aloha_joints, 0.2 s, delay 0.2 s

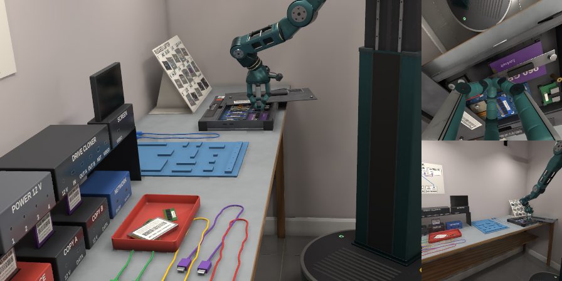R joints 64 30 40 -29 -98 -45, 200 -372 49, 0 0 -100, 96 -28 0, 0, tips 0 -7 152, 6 4 154, -5 3 152. Torso joints 843. Base. Camera 1638 1096 602, -60 -74 -31, -76 64 -6
[1.122, 0.530, 0.691, -0.507, -1.712, -0.787, 0.00, 0.000, -0.007, 0.152, 0.006, 0.004, 0.154, -0.005, 0.003, 0.152, 0.843, 0.000, 0.000, 0.000]

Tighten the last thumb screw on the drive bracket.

[1.211, 0.686, 0.374, -0.169, -1.712, -0.219, 0.11, 0.000, 0.009, 0.143, -0.017, -0.010, 0.137, 0.018, -0.010, 0.137, 0.843, 0.000, 0.000, 0.000]
